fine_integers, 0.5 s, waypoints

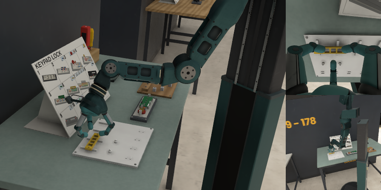R 474 -232 45, 0 0 -100, -99 -14 0, 48, tips 0 -32 137, 28 16 136, -28 16 136. Base. Camera 1160 766 744, -62 -68 -40, -76 64 9
47356,-23200,4498,23696,-20617,61,4750,0,-3182,13658,2778,1604,13613,-2794,1613,13645,0,0,0

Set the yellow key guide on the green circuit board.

47227,-23150,1738,23695,-20618,59,4778,0,-3165,13633,2785,1620,13610,-2802,1629,13643,-22,2,-2
